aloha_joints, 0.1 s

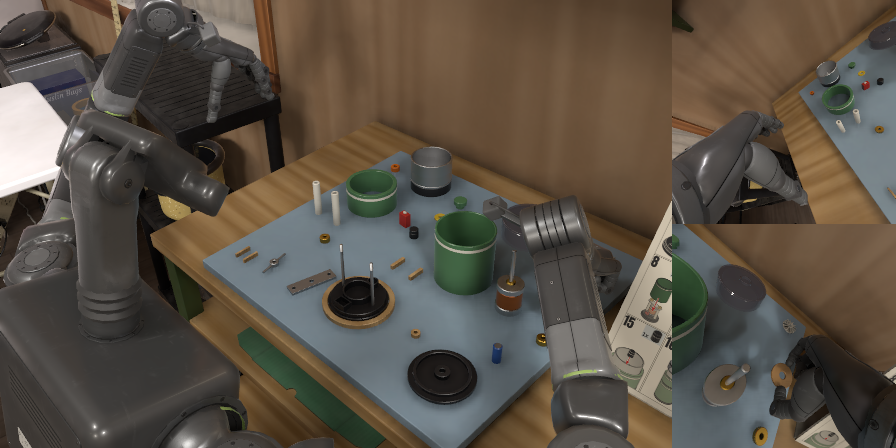R joints 101 46 -71 91 -116 80 -138, 640 -237 45, 0 0 -100, 100 2 0, 20, tips 17 22 106, 17 70 107, 6 44 66, -10 42 59, -21 40 53. L joints 107 56 -39 100 75 -115 33, 491 339 231, 0 0 -100, -100 0 0, 96, tips 15 12 123, 21 -106 124, 4 -106 125, -13 -107 122, -28 -104 102. Torso joints 146. Base. Camera -84 -587 745, 52 62 -59, 74 -67 -6
[1.874, 0.974, -0.675, 1.745, 1.313, -2.012, 0.574, 1.00, 0.015, 0.012, 0.123, 0.021, -0.106, 0.124, 0.004, -0.106, 0.125, -0.013, -0.107, 0.122, -0.028, -0.104, 0.102, 1.761, 0.796, -1.237, 1.592, -2.028, 1.404, -2.403, 0.21, 0.017, 0.022, 0.106, 0.017, 0.070, 0.107, 0.006, 0.044, 0.066, -0.010, 0.042, 0.059, -0.021, 0.040, 0.053, 0.146, 0.000, 0.000, 0.000]

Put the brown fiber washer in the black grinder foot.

[1.873, 0.975, -0.675, 1.746, 1.314, -2.012, 0.574, 1.00, 0.015, 0.012, 0.123, 0.021, -0.106, 0.124, 0.004, -0.106, 0.125, -0.013, -0.107, 0.122, -0.028, -0.104, 0.102, 1.846, 0.772, -1.200, 1.565, -1.945, 1.474, -2.484, 0.18, 0.017, 0.024, 0.105, 0.017, 0.067, 0.106, 0.006, 0.044, 0.066, -0.010, 0.042, 0.059, -0.021, 0.041, 0.053, 0.146, 0.000, 0.000, 0.000]
